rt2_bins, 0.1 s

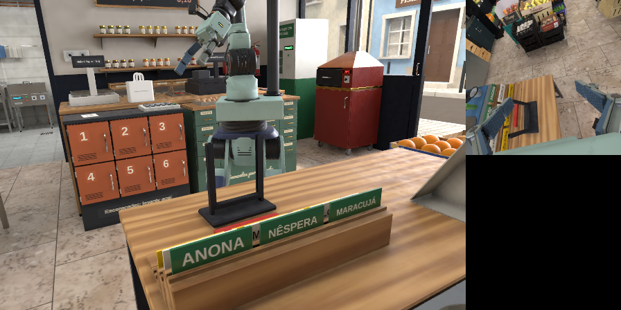R 413 -143 373, 51 -46 -73, -78 -60 -17, 138. Base. Camera 1354 46 391, -96 -7 -29, -6 100 -4

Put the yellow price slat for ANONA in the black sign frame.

0 128 128 128 128 128 128 0 149 128 128
